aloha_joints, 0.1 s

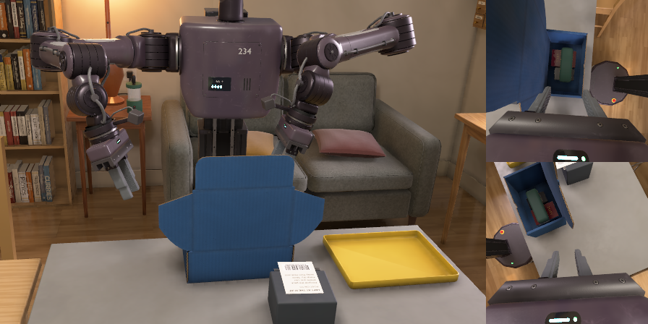R joints 101 54 -93 83 -79 22 -132, 567 -257 1000, 11 38 -92, 96 -27 1, 30. L joints 115 37 -108 101 -63 26 -107, 501 70 1012, 2 -34 -94, -100 -5 0, 62. Torso joints 698. Base. Camera 1603 -160 1493, -92 13 -38, 12 99 4
[2.008, 0.646, -1.886, 1.760, -1.106, 0.460, -1.874, 0.57, 1.761, 0.951, -1.632, 1.449, -1.372, 0.376, -2.308, 0.27, 0.698, 0.000, 0.000, 0.000]

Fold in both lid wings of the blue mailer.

[2.091, 0.702, -1.924, 1.676, -1.191, 0.570, -2.020, 0.57, 1.894, 0.803, -1.794, 1.308, -1.391, 0.515, -2.435, 0.27, 0.697, 0.000, 0.000, 0.000]
